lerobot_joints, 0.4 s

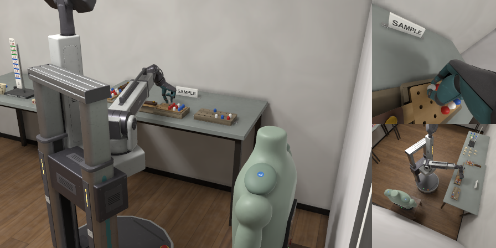R joints -31 98 100 -30 -77 57, 650 264 846, 0 1 -100, 91 -42 0, 0, tips 15 36 122, 16 62 122, 7 32 72, -8 29 64, -17 31 57. Torso joints 465. Base. Camera -931 -1347 1673, 67 62 -40, 69 -73 2
{"j1.pos": -30.8, "j2.pos": 98.0, "j3.pos": 100.1, "j4.pos": -30.3, "j5.pos": -76.8, "j6.pos": 57.1, "grip.pos": 0, "thumb_x.pos": 15.1, "thumb_y.pos": 35.5, "thumb_z.pos": 122.1, "index_x.pos": 15.8, "index_y.pos": 62.0, "index_z.pos": 122.2, "middle_x.pos": 6.6, "middle_y.pos": 32.2, "middle_z.pos": 72.3, "ring_x.pos": -7.6, "ring_y.pos": 29.2, "ring_z.pos": 64.5, "little_x.pos": -17.2, "little_y.pos": 30.6, "little_z.pos": 57.3, "t1.pos": 465.5, "forward.pos": 0.0, "left.pos": 0.0, "turn_left.pos": 0.0}

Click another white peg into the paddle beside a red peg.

{"j1.pos": -30.8, "j2.pos": 97.6, "j3.pos": 99.0, "j4.pos": -30.4, "j5.pos": -76.4, "j6.pos": 57.3, "grip.pos": 0, "thumb_x.pos": 16.0, "thumb_y.pos": 44.0, "thumb_z.pos": 119.2, "index_x.pos": 16.2, "index_y.pos": 56.1, "index_z.pos": 121.2, "middle_x.pos": 6.6, "middle_y.pos": 32.2, "middle_z.pos": 72.4, "ring_x.pos": -8.1, "ring_y.pos": 28.7, "ring_z.pos": 63.0, "little_x.pos": -16.6, "little_y.pos": 30.6, "little_z.pos": 58.3, "t1.pos": 465.5, "forward.pos": 0.1, "left.pos": 0.0, "turn_left.pos": 0.0}
